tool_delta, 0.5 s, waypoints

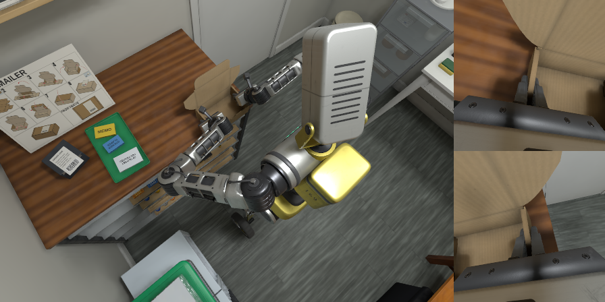R 94 1016 671, -42 75 51, 77 0 64, 9. L -58 1020 526, -41 76 50, 77 0 64, 9. Base. Camera 1921, 4 94 35, 100 -5 0

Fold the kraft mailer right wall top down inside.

R474501529500498500499 L497502503499500501491 B500500500
